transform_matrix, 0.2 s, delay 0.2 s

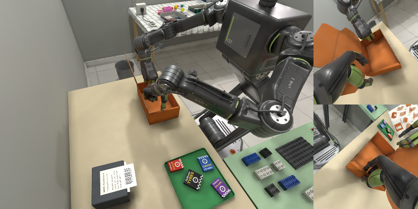R 477 -117 835, 2 -15 -99, -12 98 -15, 3, tips 16 36 124, 22 55 124, 1 52 123, -10 43 56, -22 42 51. L 518 107 916, 0 5 -100, -19 98 5, 50, tips 15 -14 124, 24 -79 125, 6 -80 125, -10 -40 67, -21 -39 59. Base. Camera 683 554 1415, -23 -65 -73, -94 33 1
right matrix: -0.992 -0.123 0.023 0.477 -0.125 0.981 -0.150 -0.117 -0.004 -0.151 -0.988 0.835; gripper: 0.003; thumb: 0.016 0.036 0.124; index: 0.022 0.055 0.124; middle: 0.001 0.052 0.123; ring: -0.010 0.043 0.056; little: -0.022 0.042 0.051
left matrix: -0.982 -0.187 -0.001 0.518 -0.187 0.981 0.047 0.107 -0.008 0.046 -0.999 0.916; gripper: 0.050; thumb: 0.015 -0.014 0.124; index: 0.024 -0.079 0.125; middle: 0.006 -0.080 0.125; ring: -0.010 -0.040 0.067; little: -0.021 -0.039 0.059
base: 0.000 0.000 0.000

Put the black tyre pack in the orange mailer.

right matrix: -0.992 -0.122 0.018 0.476 -0.124 0.981 -0.153 -0.118 0.001 -0.154 -0.988 0.826; gripper: 0.000; thumb: 0.020 0.069 0.108; index: 0.020 0.040 0.118; middle: 0.005 0.041 0.117; ring: -0.011 0.043 0.055; little: -0.021 0.041 0.051
left matrix: -0.970 -0.241 -0.005 0.520 -0.241 0.970 0.004 0.115 0.004 0.005 -1.000 0.928
